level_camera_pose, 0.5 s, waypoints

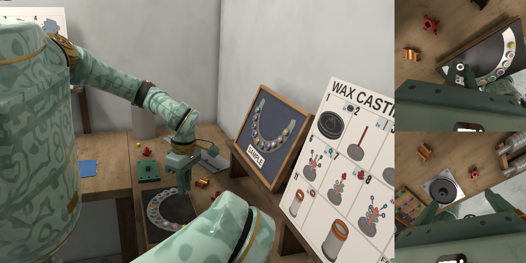R 36 432 252, 0 100 0, -6 0 -100, 110. L -33 501 763, 0 100 0, -52 0 -85, 17. Base. Camera 1394, 0 39 92, 100 -1 0
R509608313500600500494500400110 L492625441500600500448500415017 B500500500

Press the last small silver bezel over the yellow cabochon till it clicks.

L493626413500600500455500411000
